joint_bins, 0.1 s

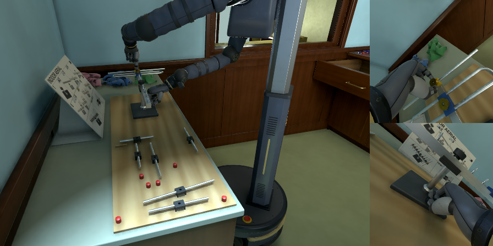R joints 16 -3 -55 67 -12 -23 28, 474 166 791, 26 25 -93, 71 60 36, 0, tips 34 67 99, 20 42 63, 5 40 64, -10 37 58, -22 37 54. L joints 64 23 -78 68 78 -48 -18, 628 42 952, -1 1 -100, -54 84 1, 9, tips 16 -30 124, 15 -64 125, 7 -45 63, -10 -41 57, -21 -41 51. Torso joints 825. Base. Camera -166 1140 1298, 37 -80 -46, -91 -42 -1

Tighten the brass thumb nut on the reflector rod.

128 128 128 128 128 128 128 0 128 128 128 128 128 128 128 128 128 128 128 128 128 128 128 128 125 131 121 136 122 109 0 128 133 130 127 123 130 128 128 128 128 128 128 128 128 128 128 128 128 128
